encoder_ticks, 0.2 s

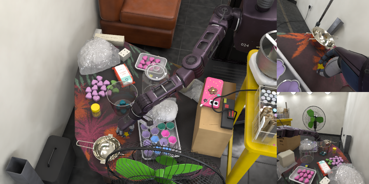R joints 84 13 107 35 -103 -39 13, 626 -500 407, 5 4 -100, 54 -84 0, 17, tips 12 25 105, 20 52 106, 5 56 105, -8 34 53, -18 33 48. Torso joints 172. Camera 1277 -303 1719, -56 -12 -82, -22 98 0
3001,2201,3263,2444,871,1600,2196,17,12,25,105,20,52,106,5,56,105,-8,34,53,-18,33,48,172

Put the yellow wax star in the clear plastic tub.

3030,2192,3260,2473,874,1579,2169,2,13,29,105,19,50,105,5,55,105,-8,35,53,-18,33,48,172
